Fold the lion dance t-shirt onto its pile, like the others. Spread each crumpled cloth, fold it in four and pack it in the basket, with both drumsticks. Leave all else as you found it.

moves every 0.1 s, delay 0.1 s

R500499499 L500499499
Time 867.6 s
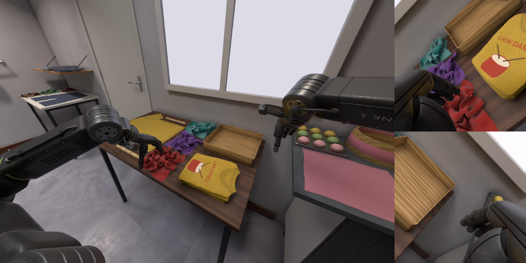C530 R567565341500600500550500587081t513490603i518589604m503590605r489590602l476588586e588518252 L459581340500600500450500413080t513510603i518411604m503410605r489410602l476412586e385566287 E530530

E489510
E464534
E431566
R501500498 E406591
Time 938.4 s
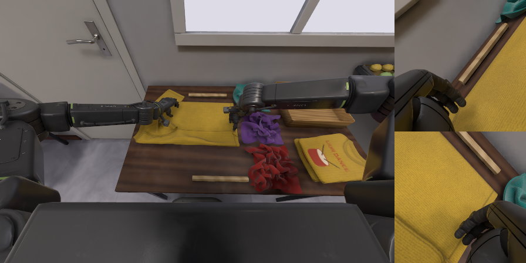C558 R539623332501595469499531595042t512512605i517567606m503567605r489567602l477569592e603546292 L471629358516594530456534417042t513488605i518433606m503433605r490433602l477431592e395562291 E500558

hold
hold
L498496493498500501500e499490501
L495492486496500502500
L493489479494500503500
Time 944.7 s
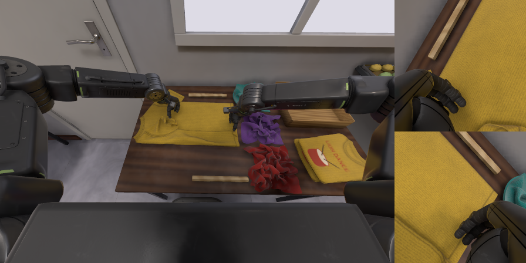C558 R539623332501595469499531595042t512512605i517567606m503567605r489567602l477569592e603546292 L471626352490598481454479414042t513488605i518433606m503433605r490433602l477431592e407546301 E500558

hold
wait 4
L500499498
L499498494501498499500
L498497488501496499500
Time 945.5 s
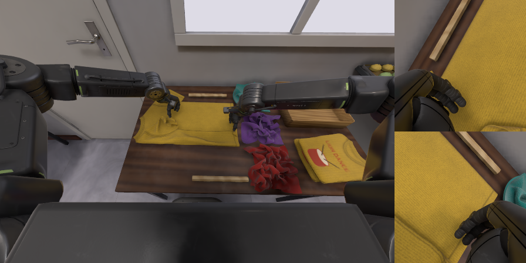C558 R539623332501595469499531595042t512512605i517567606m503567605r489567602l477569592e603546292 L471625352490598481454479414042t513488605i518433606m503433605r490433602l477431592e407546301 E500558

L496497482502494499500
R500499499 L495497477501492499500
L495497474502490499500
L495497472501489499500e489497492
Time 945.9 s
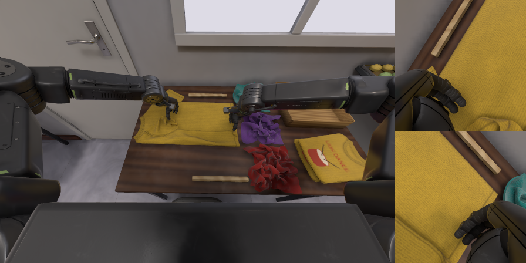C558 R539623332501595469499531595042t512512605i517567606m503567605r489567602l477569592e603546292 L470624347492598483459481411042t513488605i518433606m503433605r490433602l477431592e404546299 E500558

L495497472502488500500
L495498472501488500500
L495498473501487500500
L496499474501487500500
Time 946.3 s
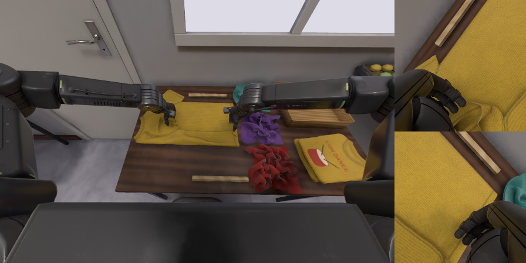C558 R539623332501595469499531595042t512512605i517567606m503567605r489567602l477569592e603546292 L469624340495598483469483406042t513488605i518433606m503433605r490433602l477431592e400545297 E500558

L496501475500487500500
L497503476500487500500
L497507479500487500500
L498511482500488500500
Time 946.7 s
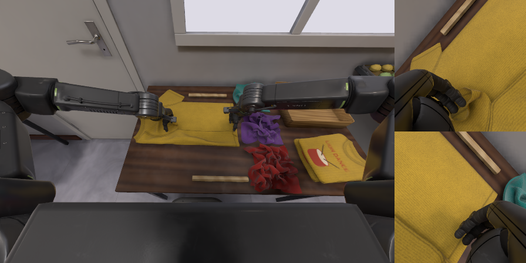C558 R539623332501595469499531595042t512512605i517567606m503567605r489567602l477569592e603546292 L467624332497599483484483403042t513488605i518433606m503433605r490433602l477431592e398547295 E500558

L498514487500489500500
L499516491500490500500
L500517495500491500500
L501517498500492500500e507510506
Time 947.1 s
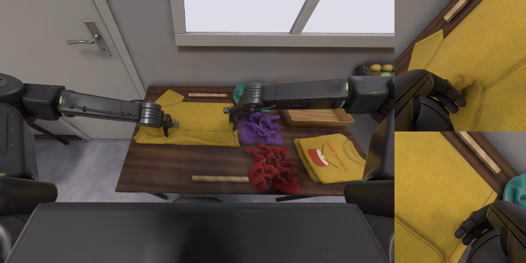C558 R539623333501595469499531595042t512512605i517567606m503567605r489567602l477569592e603546292 L467628328500599483496483401042t513488605i518433606m503433605r490433602l477431592e398550295 E500558

L501513499e508506506
L501508499e505502504
Le503502502
hold
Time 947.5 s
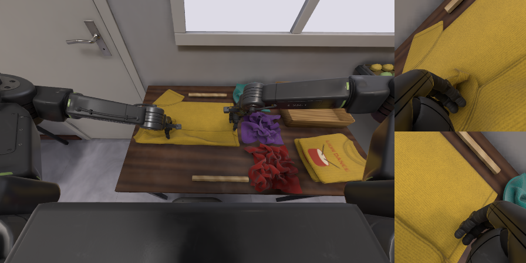C558 R539623332501595469499531595042t512512605i517567606m503567605r489567602l477569592e603546292 L467632328501599483501483401042t513488605i518433606m503433605r490433602l477431592e400552297 E500558

hold
hold
L498499505
L496499510
L494499515
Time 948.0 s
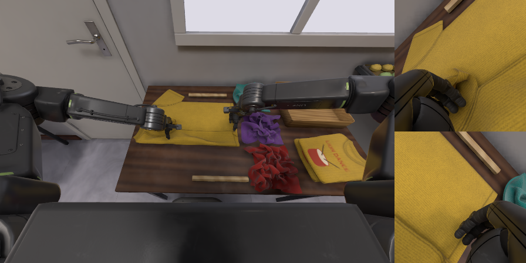C558 R539623332501595469499531595042t512512605i517567606m503567605r489567602l477569592e603546292 L467632328500599483501483401042t513488605i518433606m503433605r490433602l477431592e400552297 E500558

L494499517
L494499517500500500500
L493499517
L493500517
